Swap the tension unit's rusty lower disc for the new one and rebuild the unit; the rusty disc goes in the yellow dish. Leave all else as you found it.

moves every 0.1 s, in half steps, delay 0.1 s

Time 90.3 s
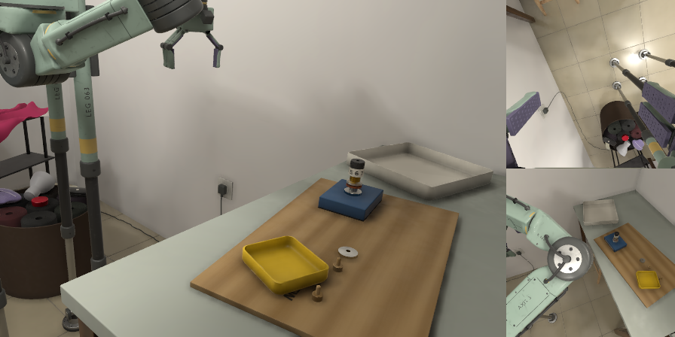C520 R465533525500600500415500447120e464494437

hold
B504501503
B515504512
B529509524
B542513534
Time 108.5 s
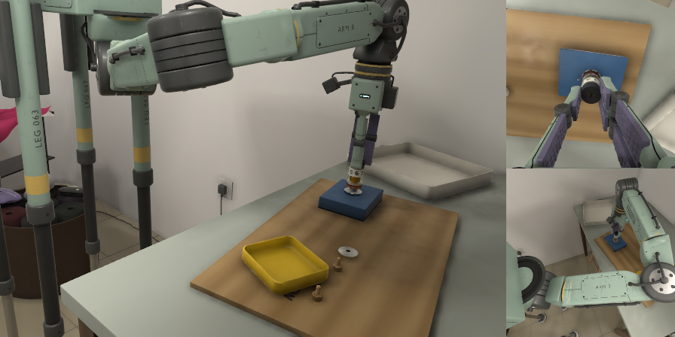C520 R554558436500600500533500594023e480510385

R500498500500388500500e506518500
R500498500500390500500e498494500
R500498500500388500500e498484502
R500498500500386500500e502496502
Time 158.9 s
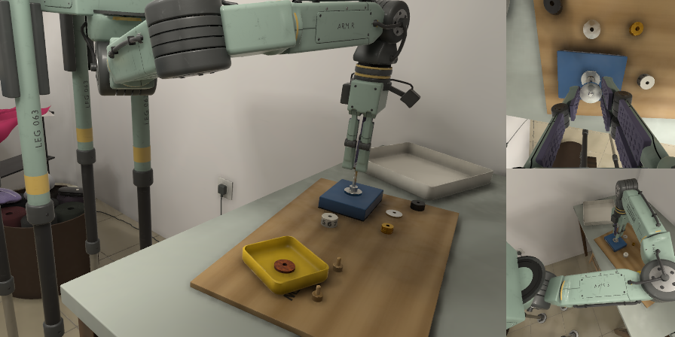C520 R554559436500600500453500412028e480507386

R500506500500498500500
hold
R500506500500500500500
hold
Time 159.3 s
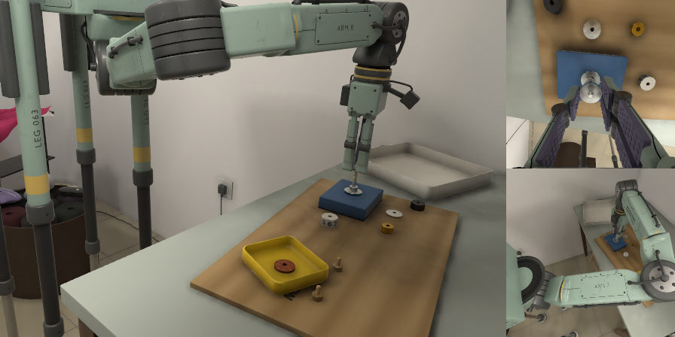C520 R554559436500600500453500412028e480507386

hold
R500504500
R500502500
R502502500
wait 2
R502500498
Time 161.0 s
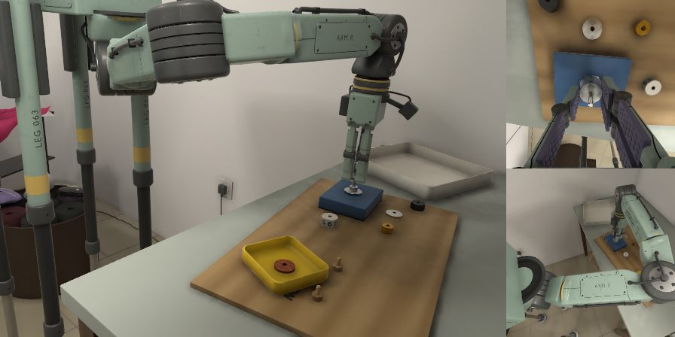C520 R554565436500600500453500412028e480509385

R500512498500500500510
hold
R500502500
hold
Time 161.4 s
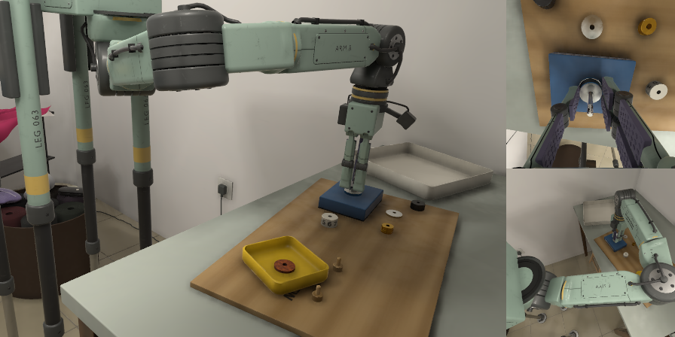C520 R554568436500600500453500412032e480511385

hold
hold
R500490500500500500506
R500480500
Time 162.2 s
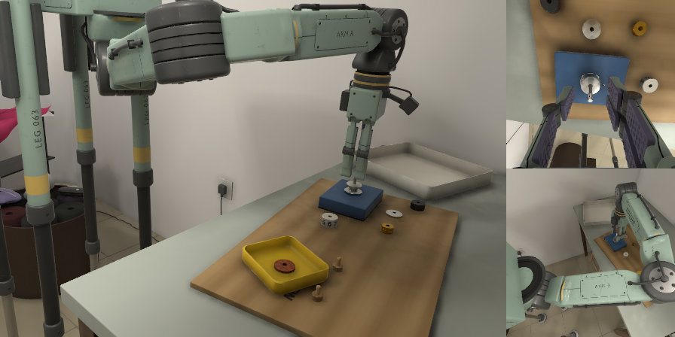C520 R554560436500600500453500412044e479508385

R510460494
R524472486
R542482478
R556494470e530500518
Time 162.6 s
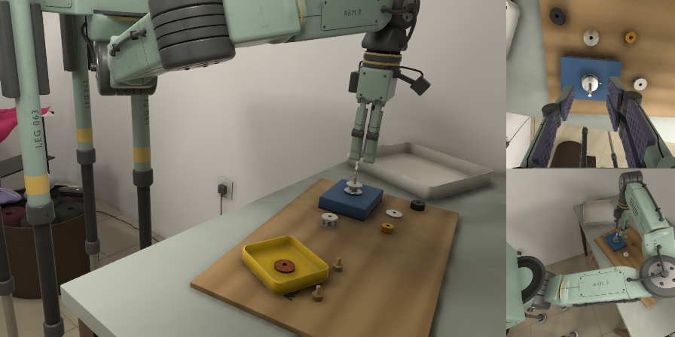C520 R558552434500600500453500412044e480504387

R560510466e532506518
R556524468e528514514
R542546476e522522508
R526562486
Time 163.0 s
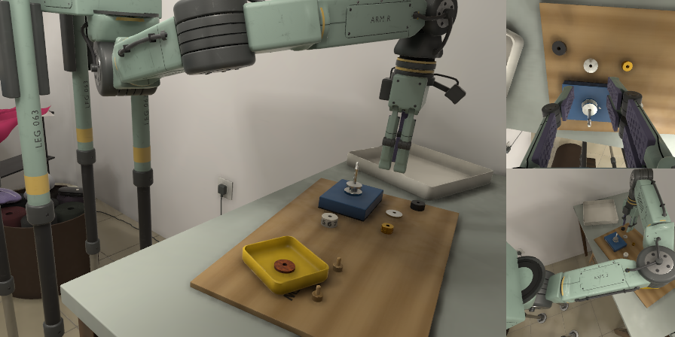C520 R570555427499600500453500412044e487505391

R514566494
R504562498
R500546500
R500530498
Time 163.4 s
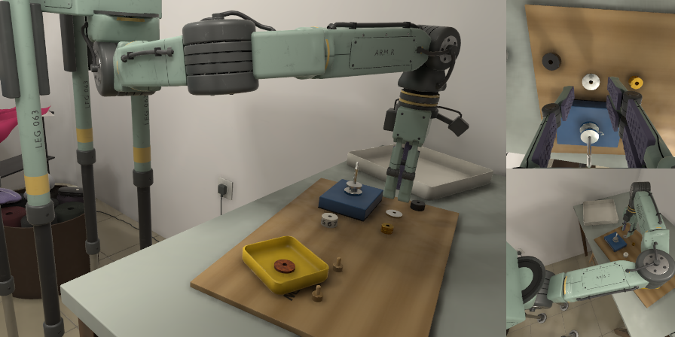C520 R572567426499600500453500412044e489512390

R500512500
hold
R500500500
hold
R500502500
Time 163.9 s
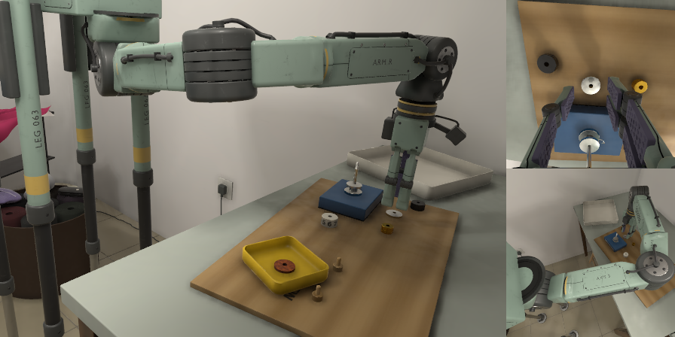C520 R572571426500600500453500412044e489515390

R500514500
R500526500500502500497e498506498
R500530500500504500500
R500528500500502500473
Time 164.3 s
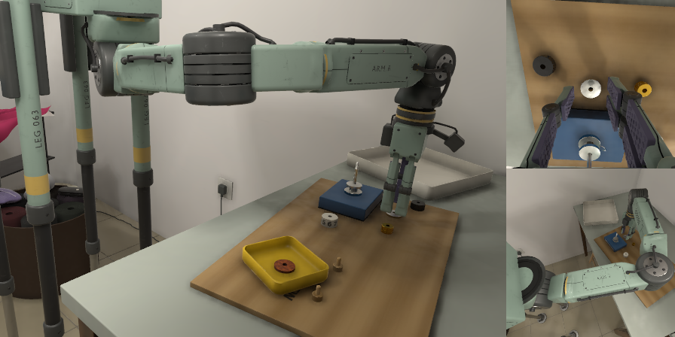C520 R572575426500600500452500412042e489516390

R500516500500498500500
R500506500500496500500
R500500500
hold
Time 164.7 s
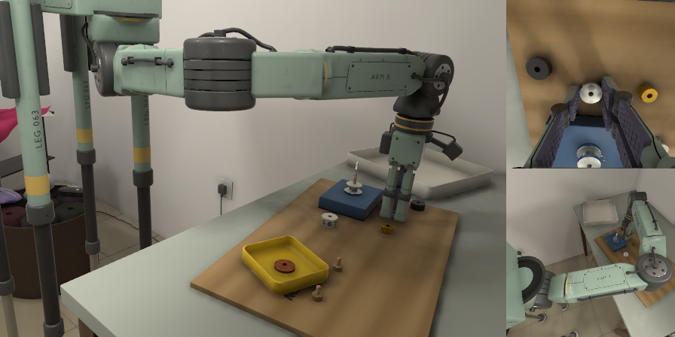C520 R572578426500600500453500412029e489517390

hold
R500488500
R500474500
R500454500
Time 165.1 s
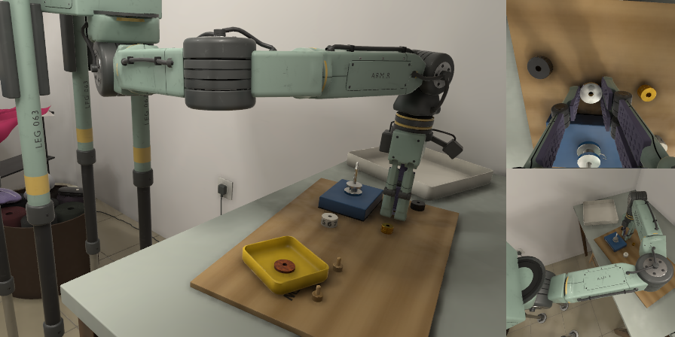C520 R572576426500600500453500412028e489517390

R498440500e496464504
R498424502
R496416504
R484426510
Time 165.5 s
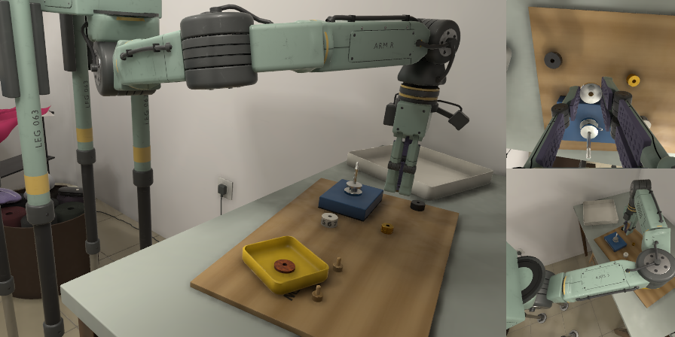C520 R572562426500600500453500412028e489510390

R470442516e482466498
R452462526e472472490
R440482534e466484484
R440498534e468494482
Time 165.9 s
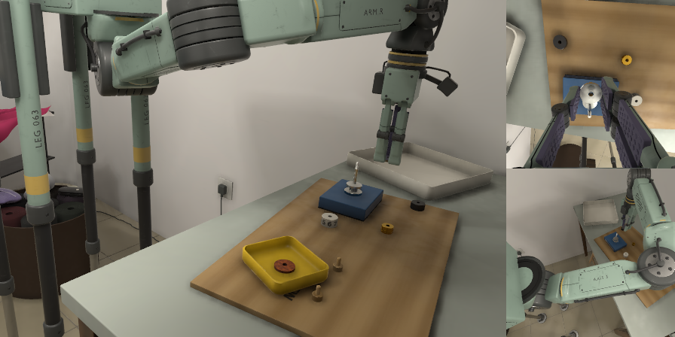C520 R564551430500600500453500412028e485504390

R448508528e474502484
R464514520e484504490
R480516512
R494510504
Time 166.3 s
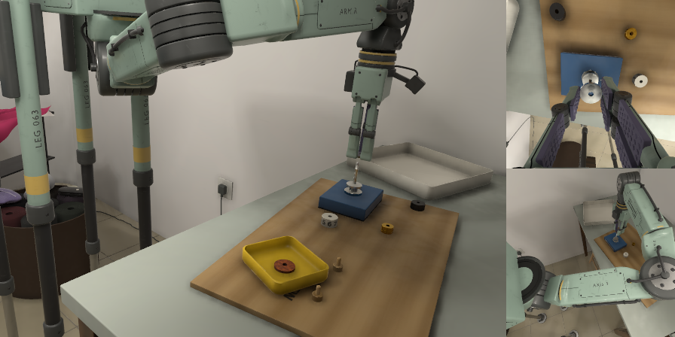C520 R554553436500600500453500412028e480503387

hold
hold
hold
R500504500
R500508500
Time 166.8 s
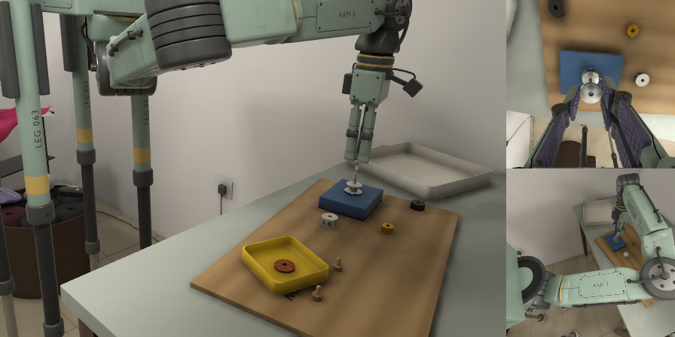C520 R554554436500600500453500412028e479504386

R500512500
R500512500
R500512500
R500512500
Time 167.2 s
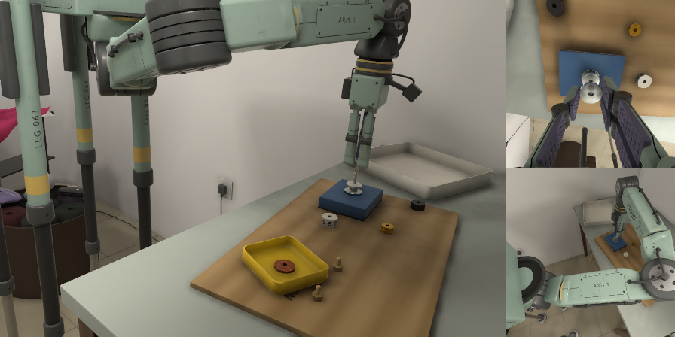C520 R554557436500600500453500412028e479505386

R500514500
R500512500
R500510500
R500510500
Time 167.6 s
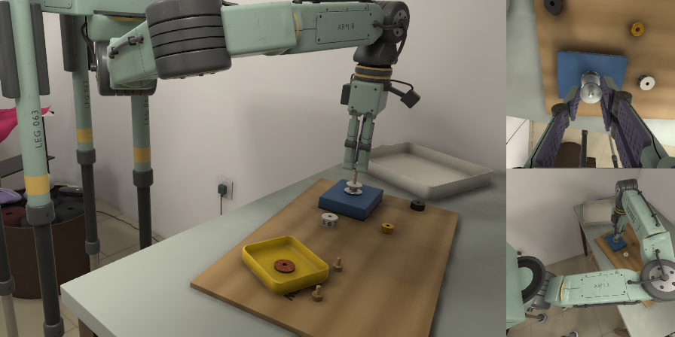C520 R554559436500600500453500412028e480507386

hold
hold
hold
R500510500
R500522500e500506498
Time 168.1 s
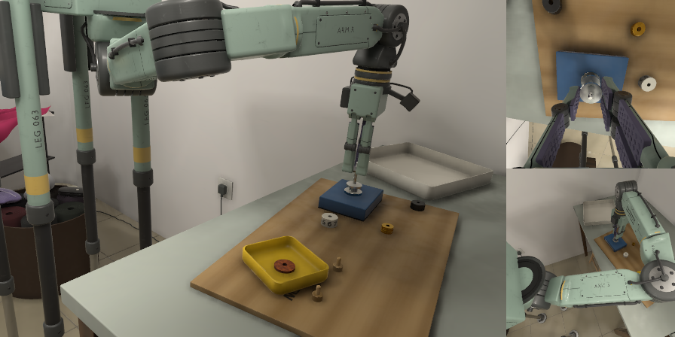C520 R554560436500600500453500412028e480507386

R500530500e500508498
R500528500
R500520500
R500510500500500498510
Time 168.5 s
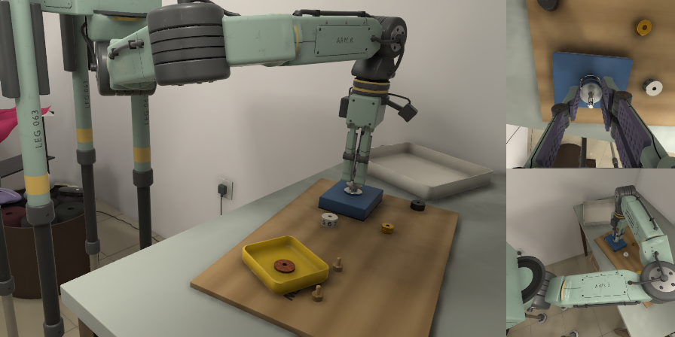C520 R554566436500600500453500412028e480509385

R500504500
R500502500500500500500
hold
hold
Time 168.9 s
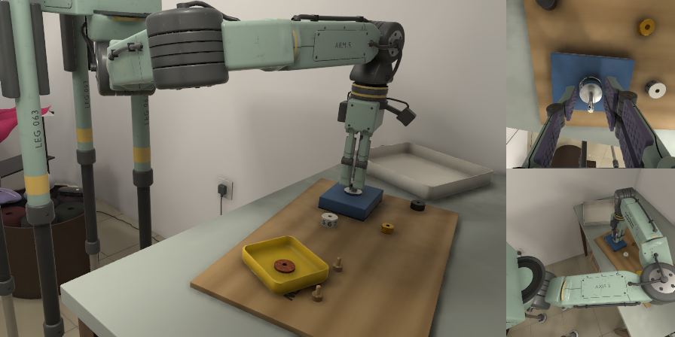C520 R554567436500600500453500412038e480510385

hold
R500490500500500500496
R500480500
R500464500
